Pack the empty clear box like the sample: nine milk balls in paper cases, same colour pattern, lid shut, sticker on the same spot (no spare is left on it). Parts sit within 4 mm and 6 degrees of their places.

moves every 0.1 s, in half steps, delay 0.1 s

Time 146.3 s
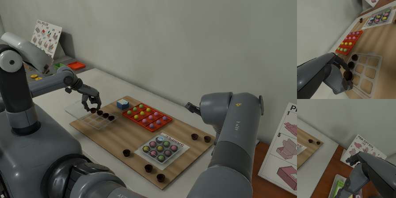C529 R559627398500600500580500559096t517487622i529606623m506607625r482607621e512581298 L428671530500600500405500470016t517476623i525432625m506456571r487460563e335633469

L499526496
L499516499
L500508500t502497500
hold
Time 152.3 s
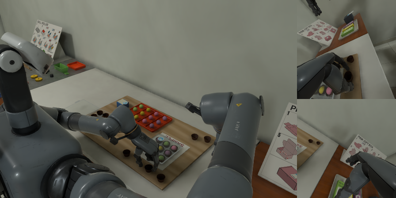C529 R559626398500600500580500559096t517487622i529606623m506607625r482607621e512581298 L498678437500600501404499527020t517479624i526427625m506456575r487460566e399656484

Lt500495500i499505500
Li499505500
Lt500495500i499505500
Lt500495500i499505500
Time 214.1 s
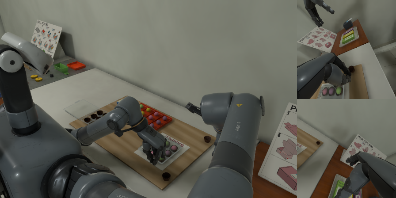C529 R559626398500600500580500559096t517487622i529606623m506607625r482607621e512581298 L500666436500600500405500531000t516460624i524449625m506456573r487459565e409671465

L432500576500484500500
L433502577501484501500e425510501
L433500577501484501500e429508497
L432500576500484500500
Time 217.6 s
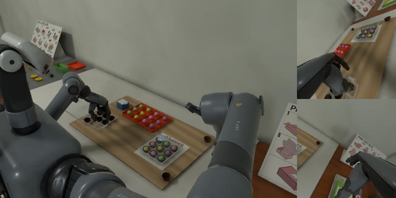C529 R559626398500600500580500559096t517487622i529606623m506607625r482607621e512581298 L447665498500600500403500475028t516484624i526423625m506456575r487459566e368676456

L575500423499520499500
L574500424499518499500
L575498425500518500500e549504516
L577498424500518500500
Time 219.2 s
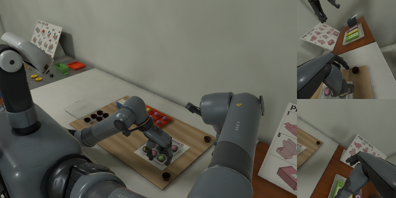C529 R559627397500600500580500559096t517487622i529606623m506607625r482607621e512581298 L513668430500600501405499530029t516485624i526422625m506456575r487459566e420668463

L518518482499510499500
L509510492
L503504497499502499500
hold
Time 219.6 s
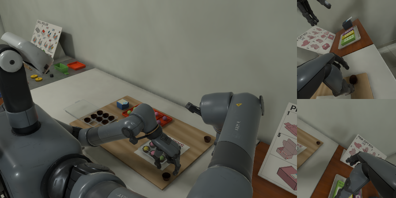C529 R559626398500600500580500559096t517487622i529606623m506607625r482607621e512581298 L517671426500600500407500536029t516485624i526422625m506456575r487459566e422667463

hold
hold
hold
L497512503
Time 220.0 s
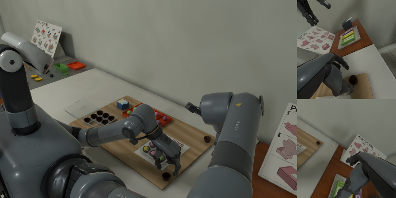C529 R559626398500600500580500559096t517487622i529606623m506607625r482607621e512581298 L517671426500600500407500536029t516485624i526422625m506456575r487459566e422667463

L494526506
L496528504
L496526501
L499520501
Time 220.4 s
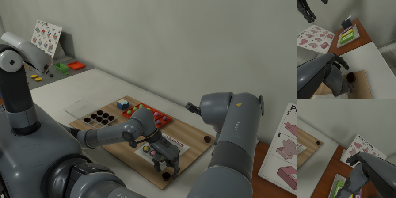C529 R559626398500600500580500559096t517487622i529606623m506607625r482607621e512581298 L516677427500600500407500536029t516485624i526422625m506456575r487459566e418669463

L500514500
hold
hold
hold
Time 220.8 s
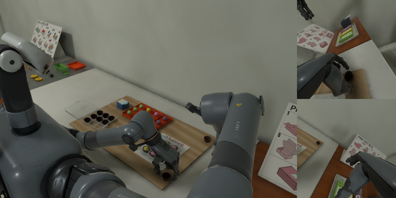C529 R559626398500600500580500559096t517487622i529606623m506607625r482607621e512581298 L516679427500600500407500536029t516485624i526422625m506456575r487459566e418670463

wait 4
Lt501493500i500505500
hold
Li499505500
Lt500495500i500505500
Li500505500
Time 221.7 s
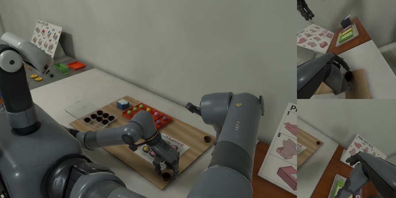C529 R559626398500600500580500559096t517487622i529606623m506607625r482607621e512581298 L516678427500600500407500536020t517479624i526427625m506456575r487459566e418670463

Lt500496500i500505500
Lt500496500i500505500
Lt500498499i500502499m500500499
L499492501m500500498r500500499
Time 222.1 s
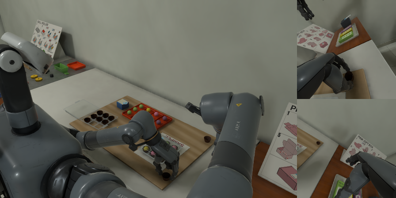C529 R559626398500600500580500559096t517487622i529606623m506607625r482607621e512581298 L516678427500600500407500536016t517476624i525431625m506456575r487459566e418670463

L497476503r500500498
L491458511i500501500m500500498
L479446521
L462448538500498500500
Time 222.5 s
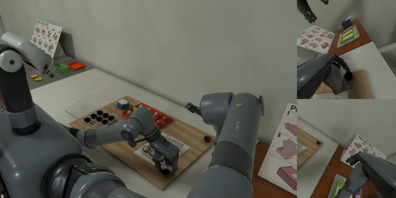C529 R559626398500600500580500559096t517487622i529606623m506607625r482607621e512581298 L515672429500600500407500536016t517476623i526431625m506456573r487459565e419668465

L445466558500494500500r500500499
L433484569499490501500
L427496572499486501500
L427500572501484501500
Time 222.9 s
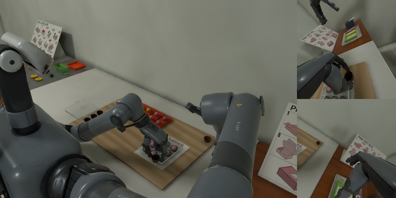C529 R559626398500600500580500559096t517487622i529606623m506607625r482607621e512581298 L502665441501600499405501530016t517476623i526431625m506456572r487459564e406669469

L429500573501484501500e426512502
L429500573500482503500t501499500
L427502572500482503500
L427502575501484501500
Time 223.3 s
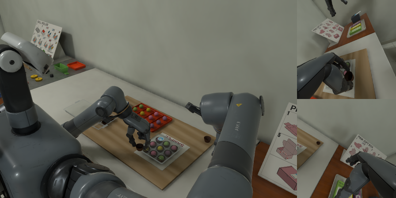C529 R559626398500600500580500559096t517487622i529606623m506607625r482607621e512581298 L486665457500600499402500518016t517476623i526431625m506456572r487459564e389671469

L427502575500484500500
L429500573500484500500
L427500572501484501500e442502478
L429500570500482503500
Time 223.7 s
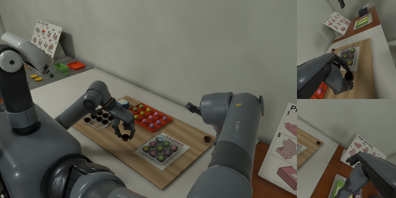C529 R559626398500600500580500559096t517487622i529606623m506607625r482607621e512581298 L470665474501600500400501506017t517477623i526431625m506456572r487459564e374672466

L430500572500482503500
L429500573501484501500
L429502573500484500500t500499500
L427502572500484500500
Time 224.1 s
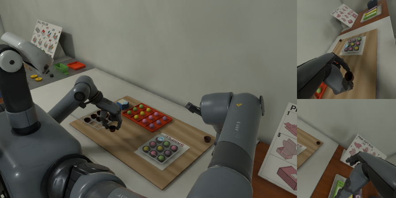C529 R559626398500600500580500559096t517487622i529606623m506607625r482607621e512581298 L455665489501600500400501493017t517477623i526431625m506456572r487459564e364671461

L427500572501484501500e475498483
L429502573501484501500t500498500
L430510572500482503500
L439516560500484503500
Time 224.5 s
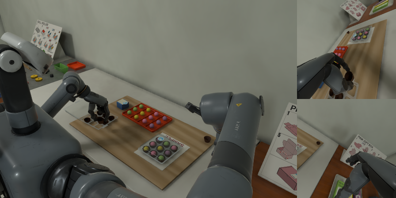C529 R559626398500600500580500559096t517487622i529606623m506607625r482607621e512581298 L439666506501600500402501480017t517477623i526431625m506456572r487459564e358670458

L453518546501486501500
L470514530500488500500i500502500
L486510514500492500500
L494504506
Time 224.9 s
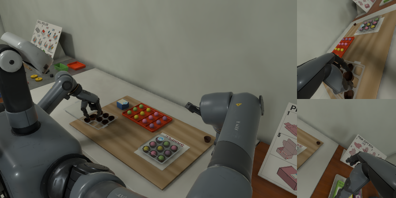C529 R559626398500600500580500559096t517487622i529606623m506607625r482607621e512581298 L430669515500600499404500471017t517476624i526431625m506456572r487459564e356670455

L499502501
hold
hold
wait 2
L500514500
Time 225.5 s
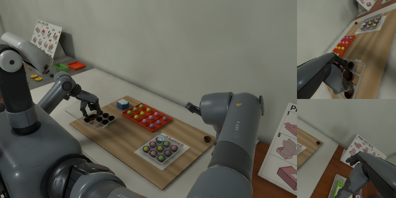C529 R559626398500600500580500559096t517487622i529606623m506607625r482607621e512581298 L430670515500600500405500470016t517477624i526431625m506456572r487459564e356670455

L500528500
L499528499
L499518499
L500510500
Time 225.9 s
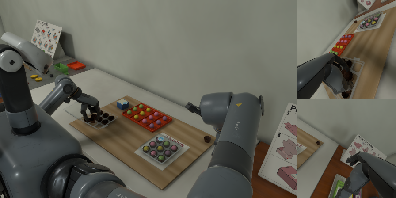C529 R559626398500600500580500559096t517487622i529606623m506607625r482607621e512581298 L430675515500600500405500470016t517477624i526431625m506456572r487459564e355671452

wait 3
Lt500499500i500501500
Lt500499500i500501500
Lt500501500i500499500
Lt500502500i500498500
Lt500503500i500497500
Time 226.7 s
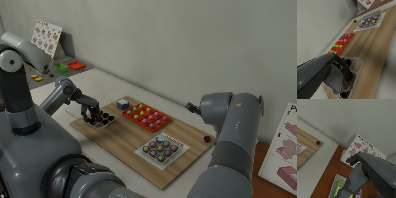C529 R559626398500600500580500559096t517487622i529606623m506607625r482607621e512581298 L430676515500600500405500470018t517477624i526430625m506456572r487459564e355671452

hold
Lt500501500m500500501r500500501
Lm500500502r500500502
L503490500
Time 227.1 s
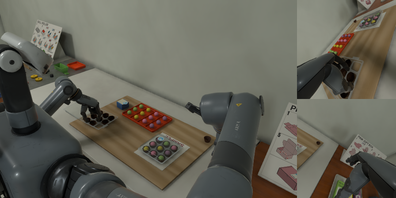C529 R559626398500600500580500559096t517487622i529606623m506607625r482607621e512581298 L430675515500600500405500470021t517479624i526428625m506456573r487459565e355671452

L507476499m500500502r500500502
L521464496
L541456490
L567462485
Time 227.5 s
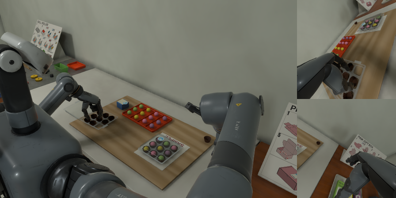C529 R559626398500600500580500559096t517487622i529606623m506607625r482607621e512581298 L434668514500600500405500470021t517480624i526428625m506456575r487460566e358670458

L588478481e548498543
L599492478e555500538
L602500475500498500500e556498534
L601502476e561496533
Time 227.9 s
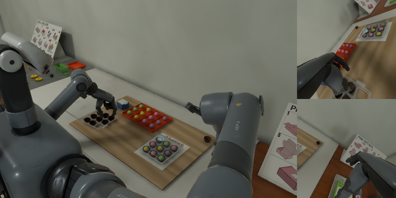C529 R559626398500600500580500559096t517487622i529606623m506607625r482607621e512581298 L455666509499600499405499469021t517480624i526428625m506456575r487459567e369669467

L601500476
L602500475501500499500
L602500475
L603500476
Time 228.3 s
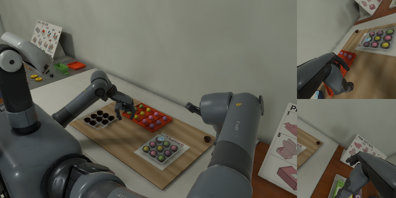C529 R559626398500600500580500559096t517487622i529606623m506607625r482607621e512581298 L477666504499600500405499469021t517479624i526428625m506456575r487459567e384668473

L602500478
L601500476
L601500476
L602500475501498499500
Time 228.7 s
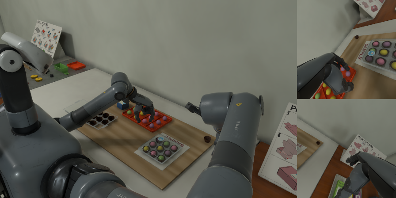C529 R559626398500600500580500559096t517487622i529606623m506607625r482607621e512581298 L500666499499600500405499469021t517479624i526428625m506456575r487459567e402664477

L602500475
L601502476
L601502476
L601500476
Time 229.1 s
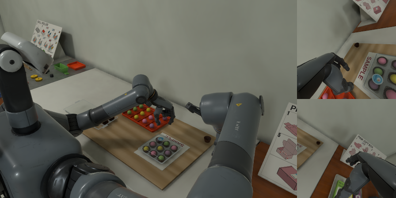C529 R559626398500600500580500559096t517487622i529606623m506607625r482607621e512581298 L522666493499600500405499468021t517479624i526428625m506456575r487459567e420658475

L601500476
L602502478
L603502476e575446479
L602506475e569428488
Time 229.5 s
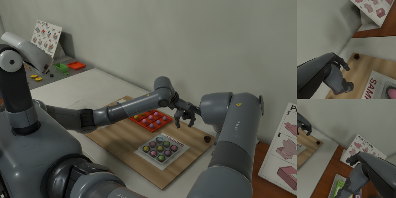C529 R559626398500600500580500559096t517487622i529606623m506607625r482607621e512581298 L545666488499600500405499468021t517479624i526428625m506456575r487459567e437647471

L599514478500498497500e571424478
L585520483
L562526486
L538524490
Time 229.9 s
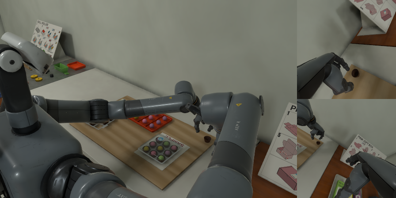C529 R559627398500600500581500559096t517487622i529606623m506607625r482607621e512581298 L563670484499600500405499467021t517479624i526428625m506456575r487459567e452633463

L518516496
L507508499
hold
L499500499500500500500
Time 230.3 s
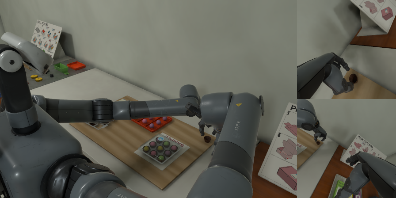C529 R559626398500600500580500559096t517487622i529606623m506607625r482607621e512581298 L566672483500600500405500467021t517479624i526428625m506456575r487459567e454632460

L499500499
hold
hold
L500500500
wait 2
L499518499t500505500i500495500
